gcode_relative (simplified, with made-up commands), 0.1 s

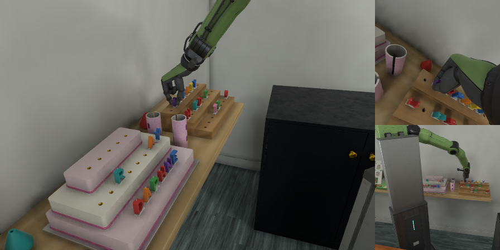R 101 -719 98, 0 0 -100, 72 -69 0, 1, tips 15 35 125, 16 57 126, 6 44 74, -10 41 66. Base. Camera 363 115 478, -30 -82 -48, -93 37 -4

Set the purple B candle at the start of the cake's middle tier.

G91 G1 X0.0 Y0.0 Z0.0 A0.0 B0.0 C0.0 S0.0
M100 (thumb) 0.0 3.6 -0.8
M100 (index) 1.2 -3.7 -1.9
M100 (middle) 0.1 -0.1 -1.8
M100 (ring) 0.0 0.0 -2.1
